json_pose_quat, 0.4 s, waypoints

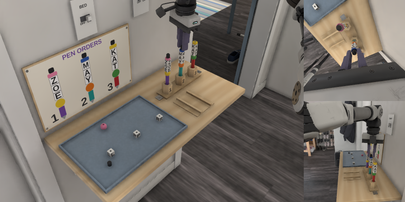R 698 -38 172, 0 0 -100, 96 -28 0, 18. Camera 170 684 670, 52 -56 -65, -73 -68 -1
{"arm": {"position": [0.698, -0.038, 0.172], "rotation": [0.001, -0.800, -0.600, 0.001], "gripper": 0.018}}

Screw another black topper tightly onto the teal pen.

{"arm": {"position": [0.699, -0.038, 0.170], "rotation": [0.002, -0.789, -0.614, 0.002], "gripper": 0.027}}
